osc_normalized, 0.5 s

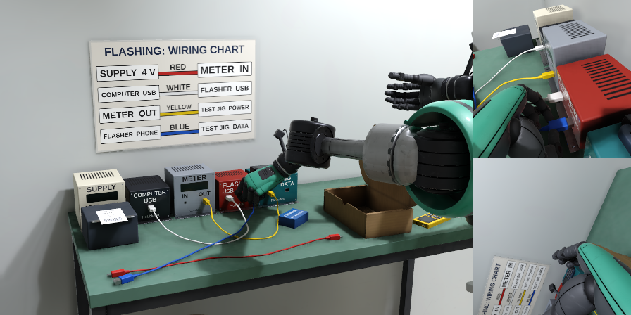R 502 5 377, 61 79 11, 75 -53 -39, 96, tips 15 -12 123, 21 106 124, 4 106 125, -13 107 122, -28 104 102. L 728 294 32, 46 7 -88, 8 -100 -4, 3, tips 17 -33 107, 18 -58 109, 7 -45 63, -10 -42 56, -22 -42 51. Base. Camera -612 847 527, 90 -35 -25, -36 -93 0

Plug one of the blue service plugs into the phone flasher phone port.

[0.000, 0.000, 0.000, 0.000, 0.000, 0.000, -1.00, 0.000, 0.000, 0.000, 0.000, 0.000, 0.000, 0.000, 0.000, 0.000, 0.000, 0.000, 0.000, 0.000, 0.000, 0.000, 0.075, -0.019, 0.010, -0.001, 0.004, 0.101, 1.00, 0.000, 0.000, 0.000, 0.000, 0.000, 0.000, 0.000, 0.000, 0.000, 0.000, 0.000, 0.000, 0.000, 0.000, 0.000, 0.000, 0.000, 0.000]
